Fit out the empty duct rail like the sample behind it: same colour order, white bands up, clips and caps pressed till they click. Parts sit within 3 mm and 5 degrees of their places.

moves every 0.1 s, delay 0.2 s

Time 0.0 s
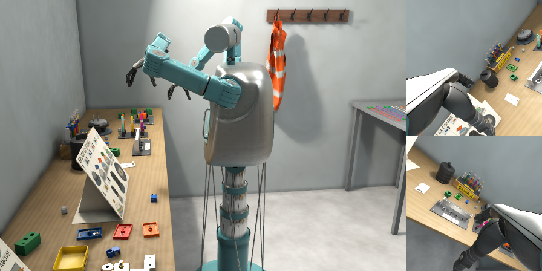C517 R464617802500600500401500511096t515488623i521606624m504606625e537517790 L426578706500600500599500489096t515512623i521394624m504394625e452545631

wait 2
R498500499500499501500
R494500497499498503500
R489500496499497506500
R486500494499496508500
R482499493500496509500
R479498492500495511500
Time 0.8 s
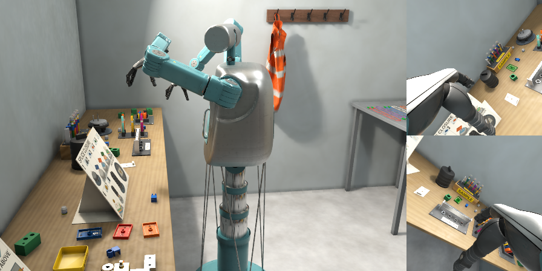C517 R461617801494600499400494507096t515488623i521606624m504606625e538520792 L426578706500600500599500489096t515512623i521394624m504394625e452545631

R476497491500495513500e507525519
R474496491500496514500e507530521
R473495491501497514500e506533521
R472494490502497514500e504538521
R472494489502497513500e503543520
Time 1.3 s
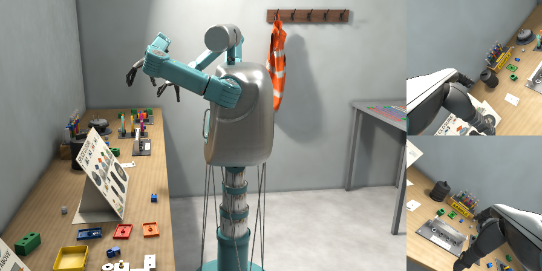C517 R447615796472596497404472499096t515488623i521606624m504606625e541531801 L426578706500600500599500489096t515512623i521394624m504394625e452545631

R472494488502498512500e499545518
R473495486503498510500e496548516
R474496483503497508500e492549513
R476497480503496507500e487550509
R477497477503496505500e485551507
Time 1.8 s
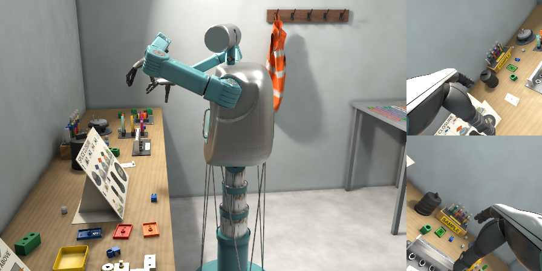C517 R432612789453588499412453494096t515488623i521606624m504606625e541553811 L426578706500600500599500489096t515512623i521394624m504394625e452545631

R478497473502495502500e480553502
R481498470502494498500e476552498
R485499469502493495500e471547493
R490501466502492491500e466541489
R496502465501491487500e464535486
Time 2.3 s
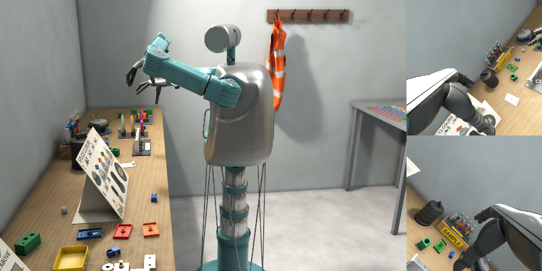C517 R420610775450587498414451484096t515488623i521606624m504606625e532581813 L426578706500600500599500489096t515512623i521394624m504394625e453545631

R503501466501490485500e465528485
R508500469502488485500e468520485
R512498472503487485500e469515485
R515497475504487486500e471511485
R516496477504487488500e474507486
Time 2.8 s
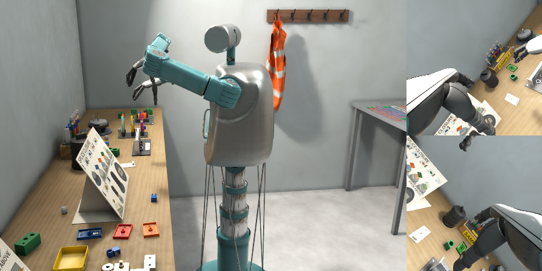C517 R422611757474596493410473466096t515488623i521606624m504606625e513598806 L426578706500600500599500489096t515512623i521394624m504394625e452545631

R515494480504488490500e477504487
R515494484504488491500e480503488
R513495488504489493500e483502489
R510496491503491494500e486501491
R508497493502494496500e490500494
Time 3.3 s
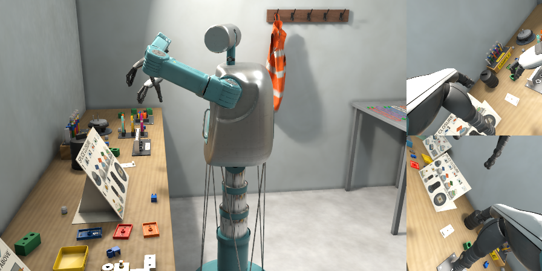C517 R431608746495600497417494444096t515488623i521606624m504606625e500602799 L426578706500600500599500489096t515512623i521394624m504394625e453545631

R505498496501496498500e495500496
hold
R501500500500500499500
hold
hold
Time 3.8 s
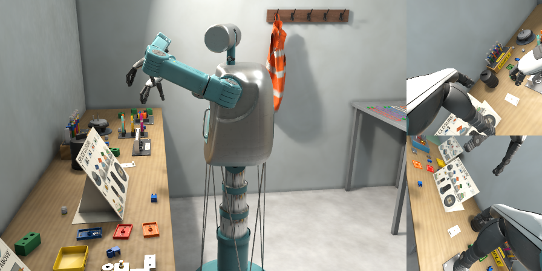C517 R434607744500600500422500437096t515488623i521606624m504606625e496602796 L426578706500600500599500489096t515512623i521394624m504394625e453544631

L499505484500505500500t500499500i500501500m500501500
L498512467500510500500t500494501i500506501m500507500
L497518449500516500500t500489501i500511501m500512500
L496522437500520500500t500485501i500514501m500512500
L496525432500521499500t500487500i500512500m500512500e508528418
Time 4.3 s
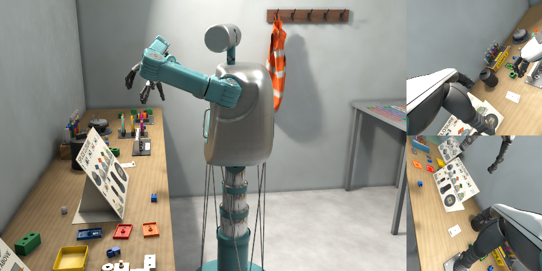C517 R434607744500600500422500437096t515488623i521606624m504606625e496602796 L426582697500600500598500479095t515508624i521399625m504398625e450547623

L497526432500521499500t500488500i500511500m500512500e519529420
L497527433500521499500t500489500i500511500m500512500e528530425
L496527433500520500500t500494500i500505500m500505500e537528432
L496529434499520500500t500496500i500505500m500505500
R500500500 L496530437499520500500t500497500m500502500
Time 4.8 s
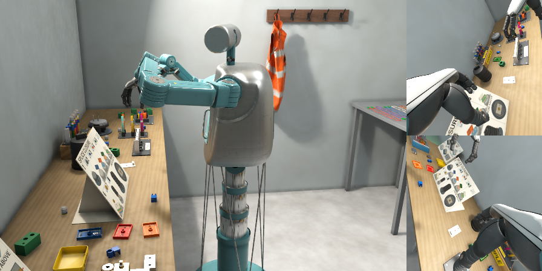C517 R434607744500600500422500437096t515488623i521606624m504606625e495603796 L424596661500600501582501443056t515489624i521418626m504417625e457562581

L496529450499516500500t501483498i500512499m500506499
L497525465500511500500t500498500i500502500m500501500
L499515482t500502500i500498500m500501500
hold
L500501500499500500500
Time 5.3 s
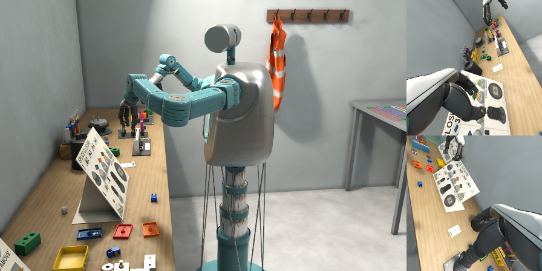C517 R434607744500600500422500437096t515488623i521606624m504606625e496602796 L422610635500600501563501423041t516480624i521425625m504422625e477573558

hold
B500501500
B500507500
B499519499
B498532497
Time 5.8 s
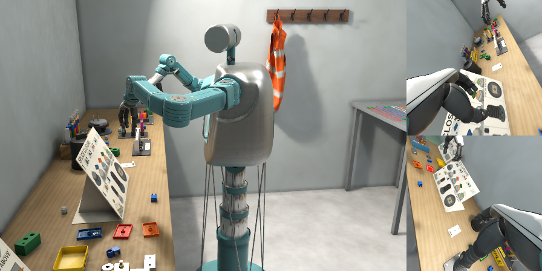C517 R434607744500600500422500437096t515488623i521606624m504606625e495602796 L422611634500600500563500422048t515484624i521421625m504421625e478574557

B498544497
B498553497
L499500498 B498558496
B497560495
B497559496
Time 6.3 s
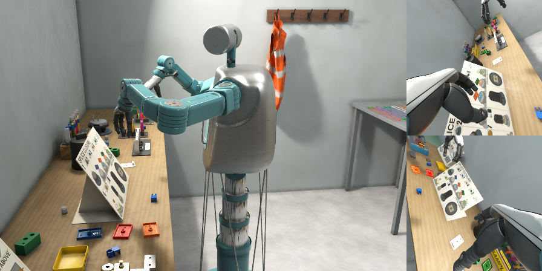C517 R433607722500600500421500438096t515488623i521606624m504606625e495602777 L420611613500600500562500422048t515484624i521421625m504421625e475574538

B498555496
B498549496
B498539497
B499527498
L501499503 B499514499
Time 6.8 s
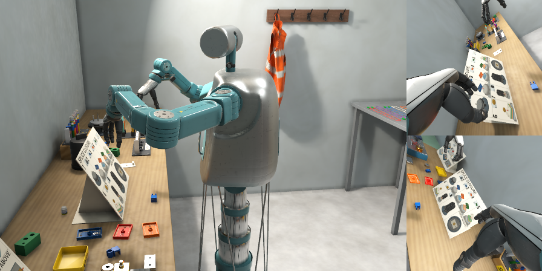C517 R432607693500600500420500439096t515488623i521606624m504606625e495602746 L417611584500600500561501421048t515484624i521421625m504421625e471574507

hold
hold
hold
hold
hold
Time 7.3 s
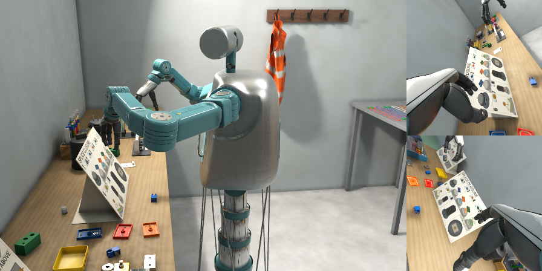C517 R432607689500600500420500440096t515488623i521606624m504606625e495602738 L417610580500600500561500421048t515485624i521421625m504421625e470574500

hold
hold
hold
Le499509501
Le497518504
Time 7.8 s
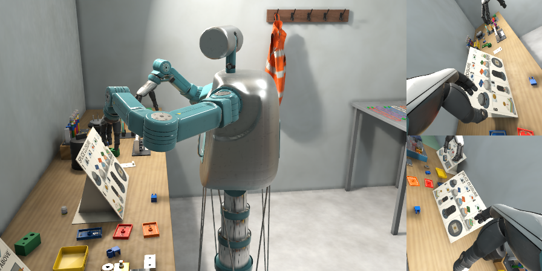C517 R432607688500600500420500440096t515488623i521606624m504606625e495602738 L417610580500600500561500421048t515485624i521421625m504421625e470574500

Le498522503
Le497522505
Le497524506
Le496526509
Le496527511
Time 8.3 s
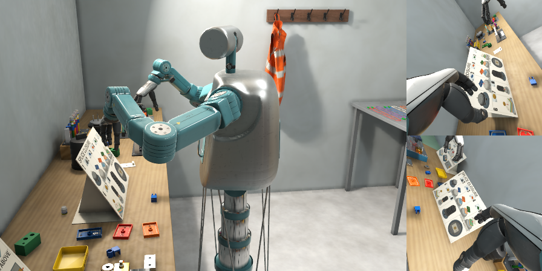C517 R432607688500600500420500440096t515488623i521606624m504606625e495602738 L417610579500600500561501421048t515485624i521421625m504421625e469582502

Le495528514
Le495529517
Le495530520
Le495530523
Le494530526
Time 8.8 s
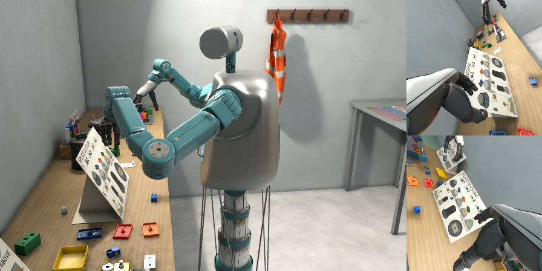C517 R432607688500600500420500440096t515488623i521606624m504606625e495602738 L417610579500600500561501421048t515485624i521421625m504421625e467597508

L500500501e494529530
Le495525530
hold
hold
hold
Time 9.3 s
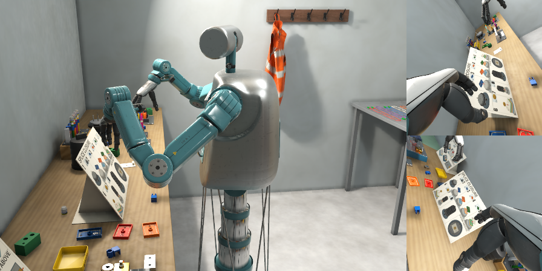C517 R432607688500600500420500440096t515488623i521606624m504606625e495602738 L417610580500600501561501421048t515485624i521421625m504421625e464613522

hold
L500500500
L501505496500504500500
L502514487500511500500e513499482
L504526476500520500500e521500475
L506538466500529500500e526505476
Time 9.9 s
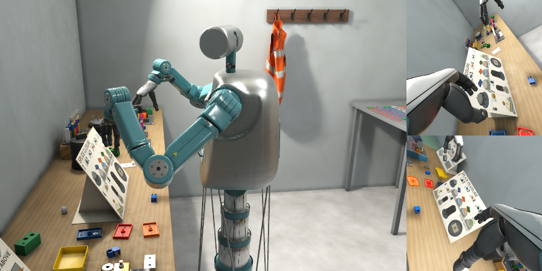C517 R432607688500600500420500440096t515488623i521606624m504606625e495602738 L417612578499600500557501418048t515485624i521421625m504421625e465613522

L507545461500534500500e524506482
L507547459500536500500
L507548459500537500500
L507549458499537500500e505492489
L507549458499537500500e499486490
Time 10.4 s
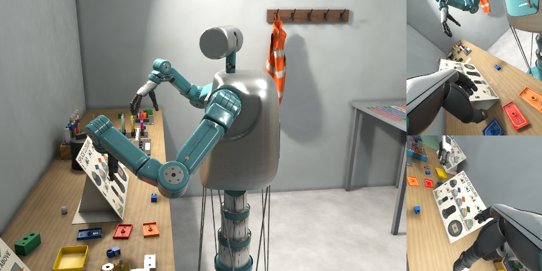C517 R432607688500600500420500440096t515488623i521606624m504606625e495602738 L420634559500600501504501400048t515485624i521421625m504421625e477615511

L507549458499536501500e494486494
L507550459500536501500e490490500
L507552460500536501500e486492505
L506548465499531501500e485497509
L504540474499523501500e488502511
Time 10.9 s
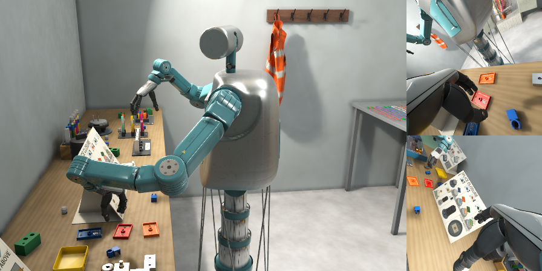C517 R432607688500600500420500440096t515488623i521606624m504606625e495602738 L425661537500600501441501419048t515485624i521421625m504421625e476610508

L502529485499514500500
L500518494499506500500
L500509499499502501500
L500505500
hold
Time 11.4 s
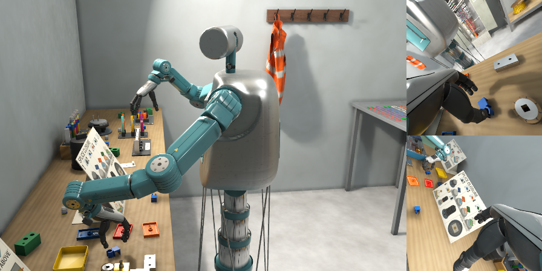C517 R432607688500600500420500440096t515488623i521606624m504606625e495602738 L426678527500600500420501440048t515485624i521421625m504421625e470610513

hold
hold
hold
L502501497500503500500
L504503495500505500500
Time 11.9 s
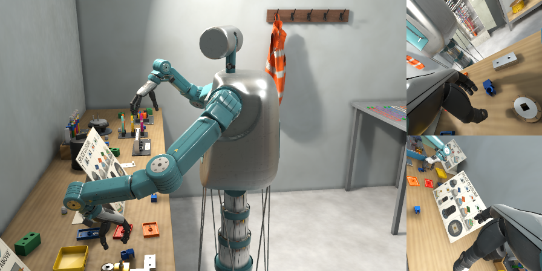C517 R432607688500600500420500440096t515488623i521606624m504606625e495602738 L426678527500600500419500441048t515485624i521421625m504421625e470611513

L504504496
L502505498
L500507500
L500509501500501500500
L500510500
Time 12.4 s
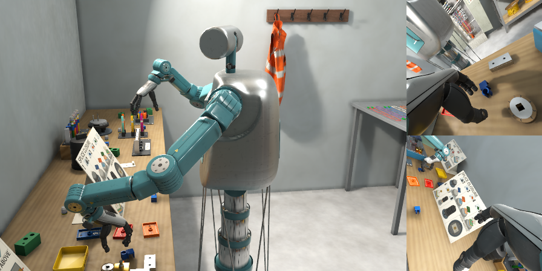C517 R432607688500600500420500440096t515488623i521606624m504606625e495602738 L427680525500600500417500444048t515485624i521421625m504421625e471611513

L500509500500500500500t500497500i500503500m500503500
L500506500t500495500i500505500m500505500
L499504500i500505500
Lt500496500i500505500m500505500
Lt500496500i500505500m500505500
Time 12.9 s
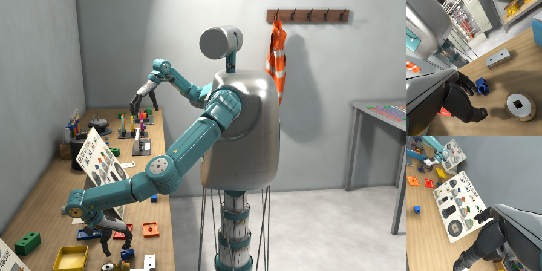C517 R432607688500600500420500440096t515488623i521606624m504606625e495602738 L427685525500600500417500445042t516482624i521425625m504425625e470613516

Li500505500m500505500
Lt499496500i500505500m500505500
Lt499496500i500505500m500505500
Lt500496500i500505500m500505500
Lt500496500i500505500m500505500
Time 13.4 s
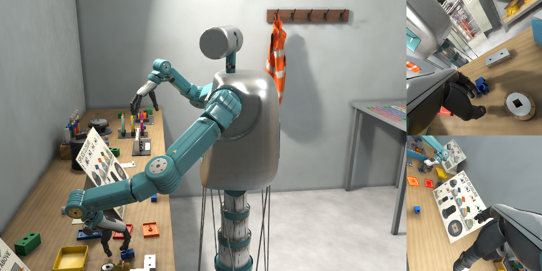C517 R432607688500600500420500440096t515488623i521606624m504606625e495602738 L427685525500600500417500445029t515476624i521432625m504432625e469613516

Lt500496500i500505500m500505500
Lt500496500i500506500m500505500
Lt500495500i500506500m500505500
Lt500495500i500506500m500505500
Lt500495500i500506500m500505500
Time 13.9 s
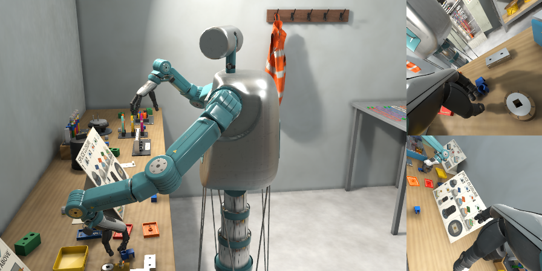C517 R432607688500600500420500440096t515488623i521606624m504606625e495602738 L427685525500600500417500445015t515471624i521440626m504440625e469613516

Lt500495500i500506500m500505500
Lt500495500i500505500m500505500
R497505502500503500500t500504501i500496501m500496500 L500496501t500495500m500504500
R488516506500511500500t500510501i500490501m500490500 L501485504500498500500t500495500
R478530511500521500500t500510501i500488501m500488500 L501476513500493500500t500495500
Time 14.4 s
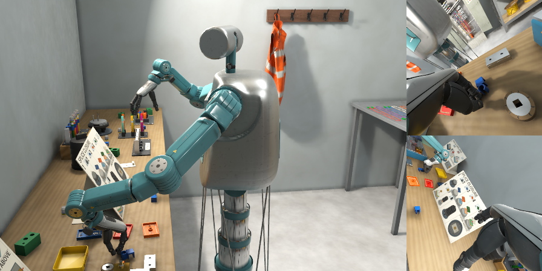C517 R432607688500600500420500440096t515488623i521606624m504606625e495602738 L427685525500600500417500445000t515463625i521448626m504448625e469613516

R469544515500530500500t500513500i500488500m500488500 L501472530500485500500t500497499i500502499m500501499
R463553518500535500500t500512500i500489500m500488500 L502473547500478500500t500494498i500505498m500502499
R461557519500537501500t500512500i500489500m500488500 L503477557500473499500t501493497i499506498m500503499
R461558518501537501500t500506500i500490500m500489500 L502480561501470499500t500496499i499503499m500501500
R462558518501536501500t500510500i500495500m500498500 L502482562501469500500
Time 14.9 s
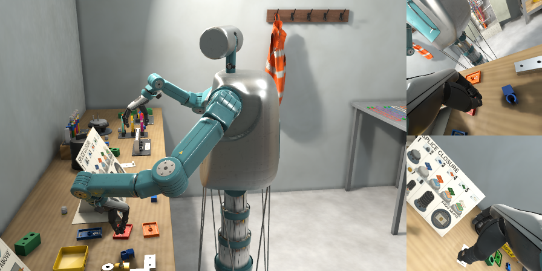C517 R417628696501600499401501484067t515506624i521587626m504588625e496610735 L428672541499600499433499426000t515459624i521449626m504450625e475612510

R467555516501532501500t499500500i500499500m500499500 L503483563501469500500
R476547512501524501500t500503500i500498500m500497500 L503485564501469500500t501496499i500502499
R485534507501515501500t501512499i500490499m500493499 L502486564501469500500t501496499
R493517503t501500500i500499500m500499500 L502488565501469500500t501497499i501500500
Rt500499500m500499500 L503488565501469501500
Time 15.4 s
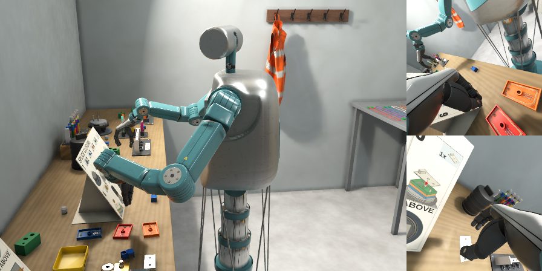C517 R400656704501600500407501538052t515513624i521579626m504580625e491620721 L429663574500600499483499401000t514460625i521451625m504451625e480617511

R500500501500501500500i500504500m500501500 L503488565501468501500
L502489565501468500500
R500500500500500500500 L502490565501469500500
L502491565501469501500
L503492565500468501500t500497499
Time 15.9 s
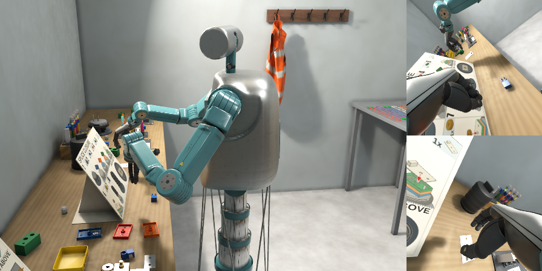C517 R399658704500600500409500542049t515515624i521578625m504579625e490622719 L431657608501600499540499408000t515461625i521451625m504451625e477628526

L503493565500468500500
L503495564500469500500
L502498559500471501500
L502503546500477501500e497491549
L502506530500485501500e491488527
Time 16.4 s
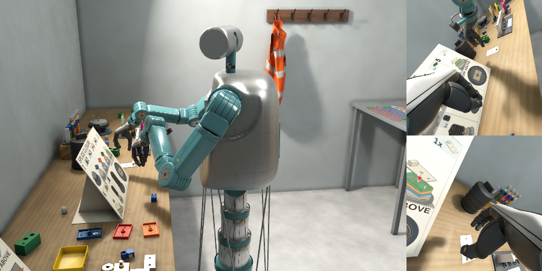C517 R399658704500600500409500541049t515514624i521578625m504579625e490622719 L432653643501600500583499445000t514461625i521451625m504451625e474636563

L500505513e494493511
L500502503
L500500500500500500500
hold
hold
hold
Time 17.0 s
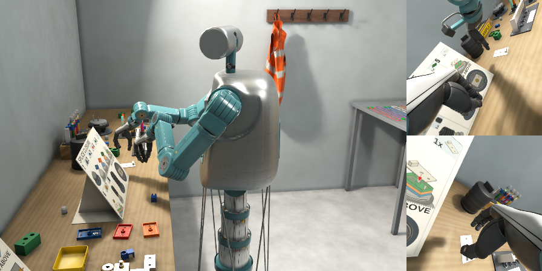C517 R399658704500600500409500541049t515514624i521578625m504579625e490622719 L433654654500600500592500461000t514461625i521451625m504451625e472632578

hold
hold
hold
hold
hold
hold
hold
Li500499500
hold
hold
hold
hold
hold
hold
hold
Lt500497499
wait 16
Lt500497498
hold
hold
L501502485500507500500t500499499i501496500m500498500
L501504469500516500500t500509501i502484503m500488501
L502507452500525499500t500521501i501474502m500481501
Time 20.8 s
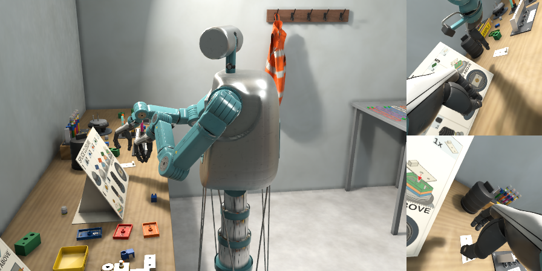C517 R399658704500600500409500541049t515514624i521578625m504579625e490622719 L433654653500600500592500460000t514461624i521452625m504451625e472632578

L503508441500531499500t501524500i500473501m500479500
L503508435500534500500t501517500i499480498m500483500e500488416
L504508434500535499500i499489498m500488500
L504509434500536499500
L503509434500536499500i500499499
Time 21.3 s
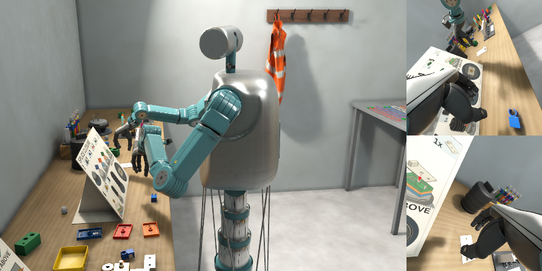C517 R399658704500600500409500541049t515514624i521578625m504579625e490622719 L434658625500600500560500420045t515485624i522423626m504426625e472632544

L503509434500535499500
L503509434501534499500t500499500i500501500
L502509434501535499500
L502509434500535499500
L503510434500535499500
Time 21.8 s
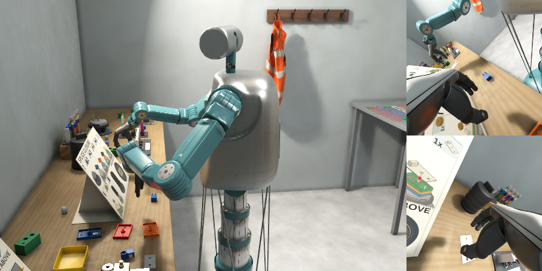C517 R399658704500600500409500541049t515514624i521578625m504579625e490622719 L436663589500600500499500400050t515486624i521421625m504421626e477615512

L503511434500535499500
L503512435500535500500
L503512435499535500500
L504514435499535499500
L504515437499534499500
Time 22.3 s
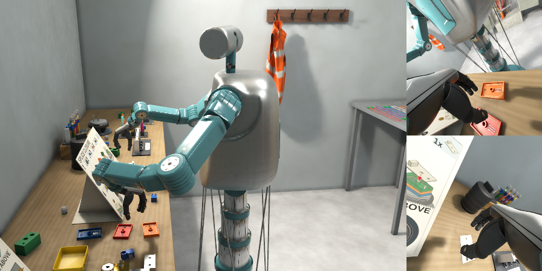C517 R399658704500600500409500541049t515514624i521578625m504579625e490622719 L438668555499600501439500421049t515486624i521421626m504421626e480607503

L503516450499527500500
L502516465499519500500
L501513482499510499500
L500510494
L500507499499501500500
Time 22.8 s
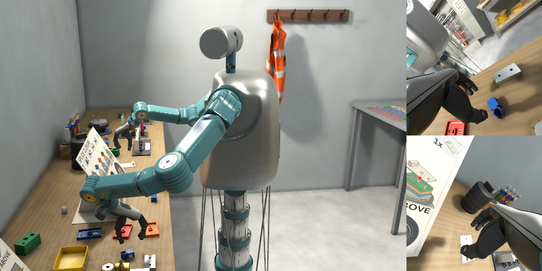C517 R399658704500600500409500541049t515514624i521578625m504579625e490622719 L439676529500600501409500458049t515486624i521421626m504421626e479606503

hold
L500501500
hold
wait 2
L495496491
L490493483500501500500
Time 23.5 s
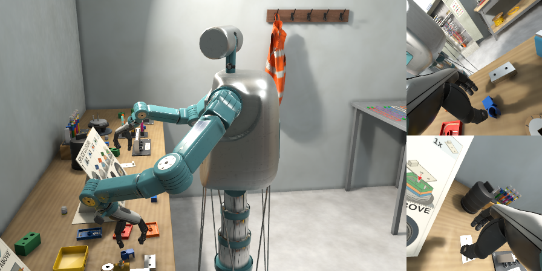C517 R399658704500600500409500541049t515514624i521578625m504579625e490622719 L439679528500600500409500459049t515486624i521421626m504421626e478607505

L492497486
L498504495
L500505499
L500504500
hold
